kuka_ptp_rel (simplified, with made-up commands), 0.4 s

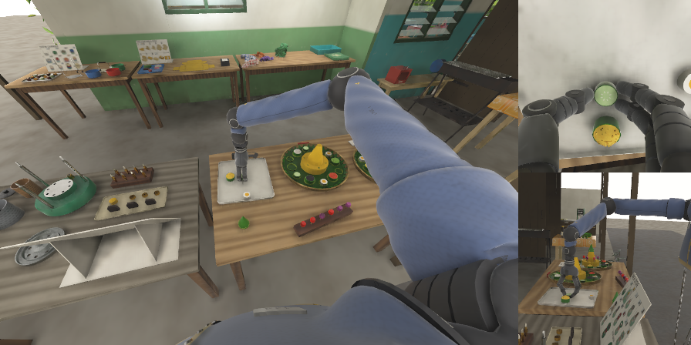R joints 92 22 -114 85 -67 3 -12, 828 -92 812, 0 -1 -100, -97 26 0, 32, tips 0 -28 176, 15 27 178, -15 27 178. Torso joints 731. Base. Camera 132 -21 1550, 68 -16 -72, -23 -97 0

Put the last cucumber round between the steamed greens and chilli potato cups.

GRIP(13.3)
SET_thumb({thumb_x 0.0, thumb_y 10.1, thumb_z -3.7})
SET_index({index_x 0.0, index_y -7.7, index_z -2.4})
SET_middle({middle_x 0.0, middle_y -7.2, middle_z -1.8})
